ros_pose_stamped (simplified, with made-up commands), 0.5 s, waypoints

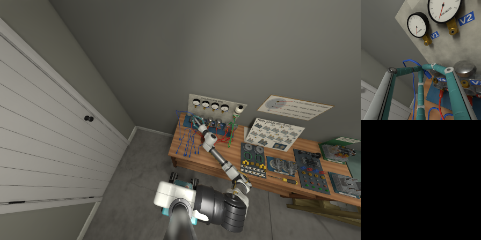R 674 45 196, 75 63 -20, 13 -43 -89, 0, tips 0 -4 199, 10 5 200, -4 2 200. Base. Camera 40 9 1183, 49 13 -86, 25 -97 0
pose: {position: {x: 0.6736, y: 0.0449, z: 0.1956}, orientation: {x: -0.756, y: 0.168, z: -0.382, w: 0.505}}
gripper: {position: 0.0002}
thumb: {thumb_x: 0.0000, thumb_y: -0.0040, thumb_z: 0.1988}
index: {index_x: 0.0097, index_y: 0.0052, index_z: 0.2003}
middle: {middle_x: -0.0038, middle_y: 0.0023, middle_z: 0.1998}
base: {forward: 0.0000, left: 0.0000, turn_left: 0.000}

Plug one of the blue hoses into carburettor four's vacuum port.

pose: {position: {x: 0.6872, y: 0.0484, z: 0.1856}, orientation: {x: -0.749, y: 0.171, z: -0.386, w: 0.511}}
gripper: {position: 0.0401}
thumb: {thumb_x: 0.0000, thumb_y: 0.0194, thumb_z: 0.1883}
index: {index_x: -0.0237, index_y: -0.0137, index_z: 0.1829}
middle: {middle_x: 0.0270, middle_y: -0.0158, middle_z: 0.1817}
base: {forward: 0.0000, left: -0.0003, turn_left: 0.000}
